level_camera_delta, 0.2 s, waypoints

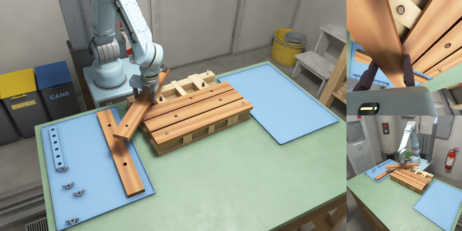R -81 699 819, 0 100 0, 95 0 -32, 57. Base. Camera 821, 0 69 72, 100 0 0

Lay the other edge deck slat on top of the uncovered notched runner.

R520500528501517500491 B500500500
